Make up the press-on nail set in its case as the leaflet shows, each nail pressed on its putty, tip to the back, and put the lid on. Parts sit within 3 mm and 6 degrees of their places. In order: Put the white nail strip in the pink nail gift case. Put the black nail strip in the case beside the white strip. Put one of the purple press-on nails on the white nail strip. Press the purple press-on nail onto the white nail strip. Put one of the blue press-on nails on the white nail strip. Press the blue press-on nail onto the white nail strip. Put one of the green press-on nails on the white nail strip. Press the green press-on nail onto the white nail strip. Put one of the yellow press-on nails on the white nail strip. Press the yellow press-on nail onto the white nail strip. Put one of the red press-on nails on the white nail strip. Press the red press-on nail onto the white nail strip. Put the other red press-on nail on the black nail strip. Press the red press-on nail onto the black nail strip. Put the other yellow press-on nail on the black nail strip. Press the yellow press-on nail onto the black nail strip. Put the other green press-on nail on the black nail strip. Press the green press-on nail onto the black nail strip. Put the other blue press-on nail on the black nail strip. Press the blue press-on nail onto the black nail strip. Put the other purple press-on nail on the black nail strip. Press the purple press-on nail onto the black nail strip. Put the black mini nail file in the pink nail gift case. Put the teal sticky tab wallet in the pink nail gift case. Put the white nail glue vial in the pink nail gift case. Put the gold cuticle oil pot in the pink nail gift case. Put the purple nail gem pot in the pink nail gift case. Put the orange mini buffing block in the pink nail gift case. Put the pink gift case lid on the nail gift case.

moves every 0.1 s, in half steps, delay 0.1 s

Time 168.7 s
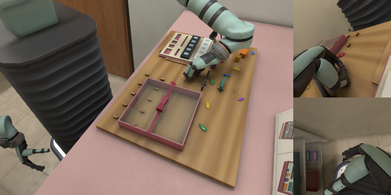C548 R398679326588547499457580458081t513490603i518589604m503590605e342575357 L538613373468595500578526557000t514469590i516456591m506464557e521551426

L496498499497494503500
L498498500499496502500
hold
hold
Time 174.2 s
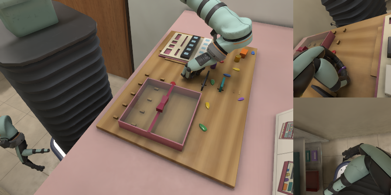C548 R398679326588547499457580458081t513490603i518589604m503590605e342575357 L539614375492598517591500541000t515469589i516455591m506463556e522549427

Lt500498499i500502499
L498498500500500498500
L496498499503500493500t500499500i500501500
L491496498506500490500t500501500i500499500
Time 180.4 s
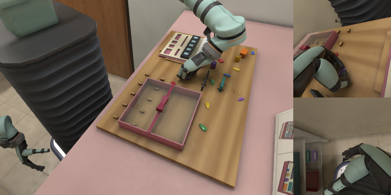C548 R398679326588547499457580458081t513490603i518589604m503590605e342575357 L536613374491598517586500550001t515472590i516453592m505463559e522550432

hold
Lm500500497
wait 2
Lm500500498
L498494500
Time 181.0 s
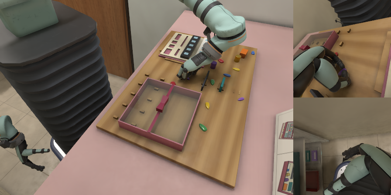C548 R398679326588547499457580458081t513490603i518589604m503590605e342575357 L536613374491598517586500550001t515472590i516453592m505463554e522550432

L498490500
L499488502m500499499
L499484502
L498482500
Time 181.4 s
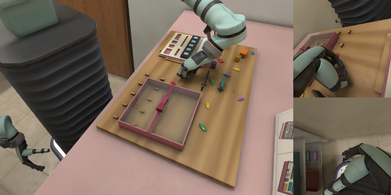C548 R398679326588547499457580458081t513490603i518589604m503590605e342575357 L536611374491598517586499551002t515472590i516453592m505463553e522549433

L498482499
L500486500
hold
L498494500
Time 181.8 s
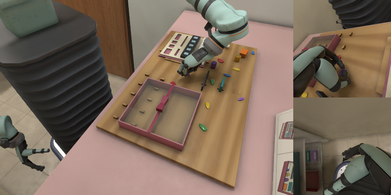C548 R398679326588547499457580458081t513490603i518589604m503590605e342575357 L536609374491598517586499550002t515472590i516453592m505462553e523548434

hold
hold
L498492500
L498488500
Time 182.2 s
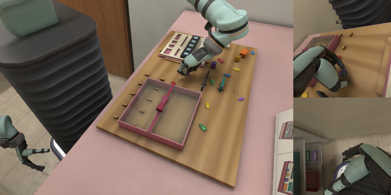C548 R398679326588547499457580458081t513490603i518589604m503590605e342575357 L536609374491598517586500550002t515472590i516453592m505462553e523547434

L500484502
L501482504500498500500
L502482508498496500500
L503484512498496500500
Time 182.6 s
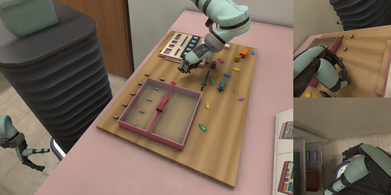C548 R398679326588547499457580458081t513490603i518589604m503590605e342575357 L536606375490598516586500552002t515472590i516453592m505462553e524546436

L505488513500496500500
L506490515500494500500
L506492517500494500500
L506492519500494500500
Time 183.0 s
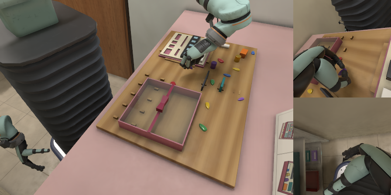C548 R398679326588547499457580458081t513490603i518589604m503590605e342575357 L538604378490598516584500555002t515472590i516453592m505462553e524545440

L508494517500494500500
L508494517500494500500
L506496517500494500500
L506496517500494500500
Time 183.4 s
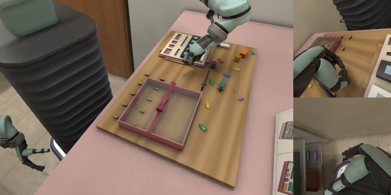C548 R398679326588547499457580458081t513490603i518589604m503590605e342575357 L540603382489598515581500559002t515472590i516453592m505462553e524544443

L508496517500494500500
L506496517500494500500
L506496517500494500500
L508496517500494500500
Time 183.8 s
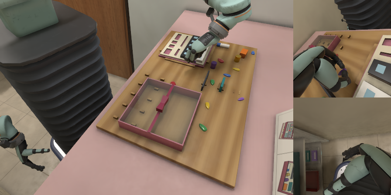C548 R398679326588547499457580458081t513490603i518589604m503590605e342575357 L542603386488598514578500563002t515472590i516453592m505462553e523543447

L508496519500494500500
L506496519500494500500
L506498517500494498500
L508498517500494498500
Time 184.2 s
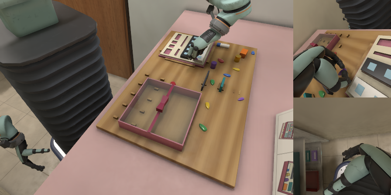C548 R398679326588547499457580458081t513490603i518589604m503590605e342575357 L543603390488598514575500566000t515468589i516456590m505462553e523543450

L508496517500494500500t500496499i500503499
L506496517500494500500i500503499
L505498513t499498502i499501502m500501510
Lt500497502i500500502
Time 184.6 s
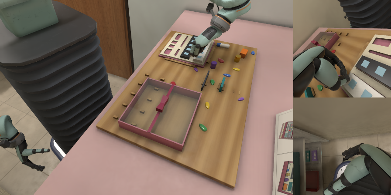C548 R398679326588547499457580458081t513490603i518589604m503590605e342575357 L545603393487598513572500569000t515467589i516457590m505463555e522542452

L499496502t500497501
Lt500499499i500502499
Lt500498498i500504498m500500499
Lm500500497
L498490500i501503498
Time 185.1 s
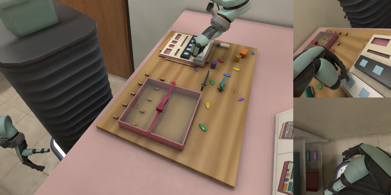C548 R398679326588547499457580458081t513490603i518589604m503590605e342575357 L545603394488598513572500569000t514466590i516457592m505464561e522542453

L498488500m500500497
hold
Lm500500498
L498496499
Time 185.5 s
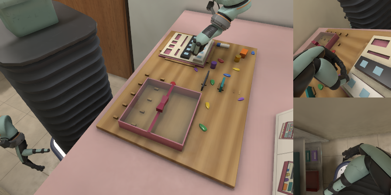C548 R398679326588547499457580458081t513490603i518589604m503590605e342575357 L545602394488598513572500569000t514466590i517457591m505464558e523541453

hold
Lt500498499i500502499
hold
Lt500500501i499499502
Lt501507508i498487511m500500501
Lt496525514i497469514m500500502
Lt499537512i497460509m500501503
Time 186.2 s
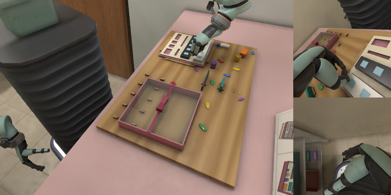C548 R398679326588547499457580458081t513490603i518589604m503590605e342575357 L545602394488598513572500569009t514475599i514443603m505464558e523541453

Lt499536505i499467501m500500504
Lt501520500
Lt500510498
hold
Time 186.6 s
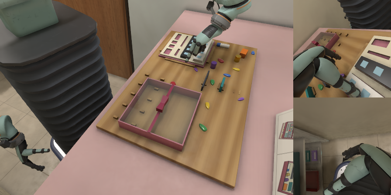C548 R398679326588547499457580458081t513490603i518589604m503590605e342575357 L545602394488598513572500569060t513509604i513411604m505464562e523541453

Lt499499500i500501500
L500494498500490500500t500495501i500505502
L500492498500478498500i500505501
L498494500497464497500t500494500i500505500
L498496500497450497500t500495500i500504500
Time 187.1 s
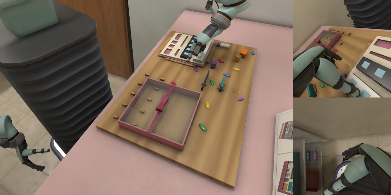C548 R398679326588547499457580458081t513490603i518589604m503590605e342575357 L545601393487598511564500577052t513505605i513417605m505464562e521541458

L498496499497442497500t500496500i500505500
L497496497497440497500t500495500i500506500
L497496497499438496500t500495500
L497496497499438496500t500495500i500505500
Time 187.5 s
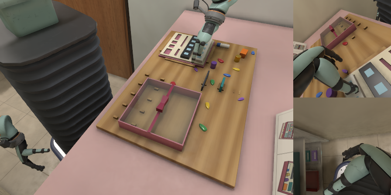C548 R398679326588547499457580458081t513490603i518589604m503590605e342575357 L545601393486599504525499597042t513499605i513424605m505464562e516540469

L497498497499440496500t500496500i500505500
L497498497499442496500t500496500i500505500
L497496497499448496500i500505500
L497496497499456496500t500497500i500505500
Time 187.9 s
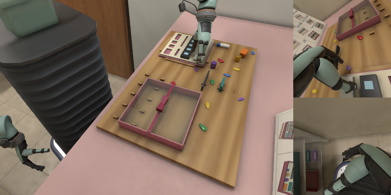C548 R398679326588547499457580458081t513490603i518589604m503590605e342575357 L545601392488599498481499598035t513494605i513429605m505464562e513536476

L497498497499460496500t500497500i500505500
L497498497501462498500t500496500i500505500
L499498496501464498500t500496500i500505500
L499498496501462498500t500496500i500505500
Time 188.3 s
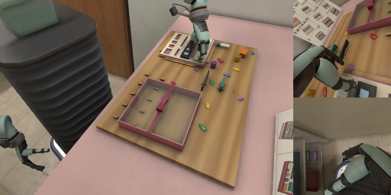C548 R398679326588547499457580458081t513490603i518589604m503590605e342575357 L545601391491600496452500588028t513490605i513435605m505464562e510537478

L497496495501458498500t500496500i500505500
L497498497501454498500t500496500i500505500
L499496496501450498500t500496500i500505500
L499496496503446497500t500495500i500505500
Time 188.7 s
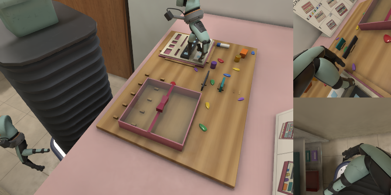C548 R398679326588547499457580458081t513490603i518589604m503590605e342575357 L545601390494600494427500568020t513485605i513441605m505464562e506546477

L499498494505444497500t500495500i500505500e472566467
L498498492505440497500t500495500i500505500
L496498493505438497500t500495500i500505500
L496498493506438499500t499495500i500505500
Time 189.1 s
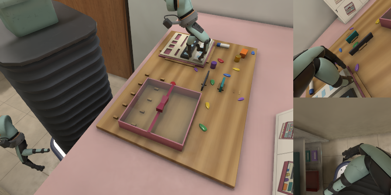C548 R398679326588547499457580458081t513490603i518589604m503590605e342575357 L545601389499600495403500525011t513479605i513448606m505464562e500560468

L499498494506436499500t500495500i501505500
L498498492506438501500t500495500
L496500493504442501500t500495500i500502500
L496502493504448501500t500495500
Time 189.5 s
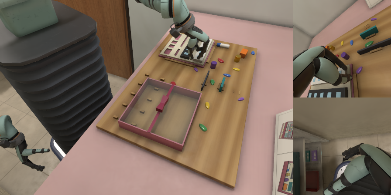C548 R398679326588547499457580458081t513490603i518589604m503590605e342575357 L545601389500600497401500484003t513474605i514453606m505464562e492573452

L497506495506460501500t500495500e476528434
L497510497504474501500t500496499i500504499
L499508496502486501500t500499500i500500499
L500502498502494500500t500499500i500499500
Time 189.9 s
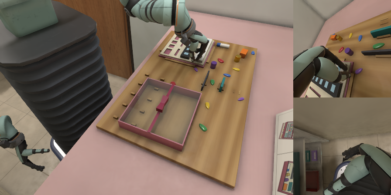C548 R398679326588547499457580458081t513490603i518589604m503590605e342575357 L545603388500600499409500458000t513469604i514455605m505464562e488577441

hold
Li500499501
hold
L501502498500506500500
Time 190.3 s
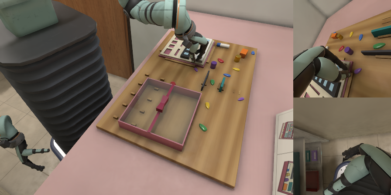C548 R398679326588547499457580458081t513490603i518589604m503590605e342575357 L545603388500600500410500457000t513468605i514453606m505464562e488578441

L504506493500514500500
L504510491500516500500
L504512493498516500500
L504514493499514502500
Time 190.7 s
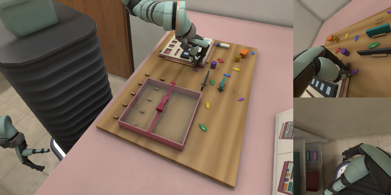C548 R398679326588547499457580458081t513490603i518589604m503590605e342575357 L546606386500600500405500468000t513468604i514453606m505464562e492575445

L503516495500510502500
L501514498500506500500
L500512498
hold
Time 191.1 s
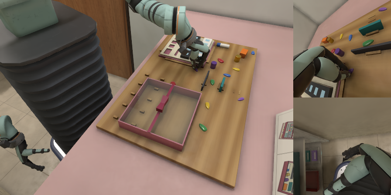C548 R398679326588547499457580458081t513490603i518589604m503590605e342575357 L546610385500600500404500471000t513468604i514453606m505464562e493574446

L500500500
hold
Li500501499
hold
L497500497500496500500
L494500493500492500500
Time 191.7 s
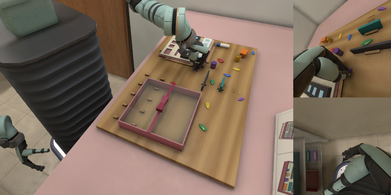C548 R398679326588547499457580458081t513490603i518589604m503590605e342575357 L546610385500600500404500471000t513468604i514453605m505464562e493574446

L493500489500488500500e495508479
L491500488500484500500i500501500
L490500484500480500500
L490500484500476500500
